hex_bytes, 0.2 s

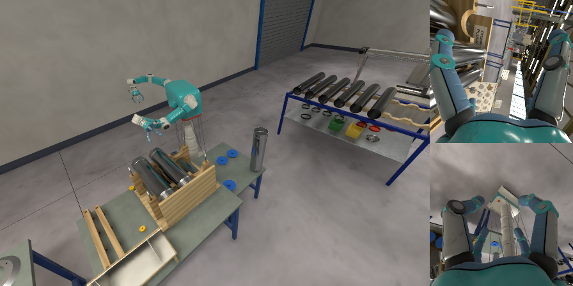R -914 898 1893, 5 100 -2, 91 -4 42, 76, tips 0 -44 123, 44 0 123, 0 44 123, -44 0 123. L -472 796 1102, 81 30 -50, 57 -55 61, 126, tips 0 87 114, 87 0 114, 0 -87 114, -86 0 114. Base. Camera 1464, -3 64 77, 100 4 0

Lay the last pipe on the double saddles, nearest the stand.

80080080080080080065E8008008008008008008008008008008008006A29679577D4984745000800800800800800800800800800800800800800800800
